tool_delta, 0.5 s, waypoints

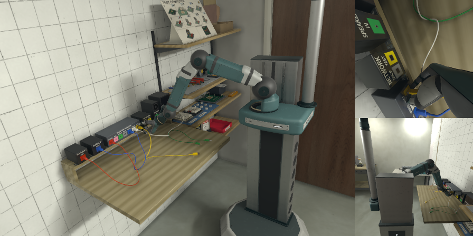R -300 662 1419, -97 -2 23, 0 99 12, 9, tips 15 30 124, 15 64 125, 7 44 73. Base. Camera 1589, -4 40 91, 99 11 0

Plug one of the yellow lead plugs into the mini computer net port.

R486498476500498500501t501499501i500501501m499500503 B500500500
